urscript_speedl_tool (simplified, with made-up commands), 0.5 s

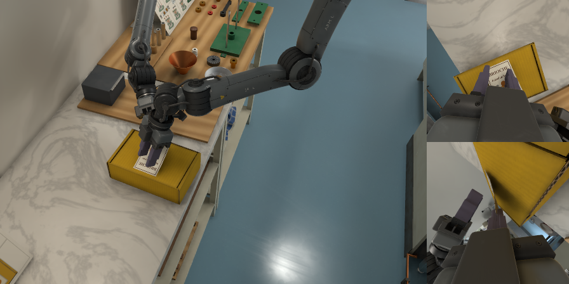R -122 952 836, 28 43 -86, 20 85 49, 0. L -144 943 752, -31 93 -21, -57 0 82, 36. Base. Camera 1078, 4 75 66, 100 -5 0

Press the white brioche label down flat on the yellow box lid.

right: speedl(in_tool([0.005, 0.037, 0.009, 0.00, 0.00, 0.00]), a=5)
right: rq_move(253)
left: speedl(in_tool([-0.017, 0.012, 0.054, 0.00, 0.00, 0.00]), a=5)
left: rq_move(156)
set_base([0.000, 0.000, 0.000])
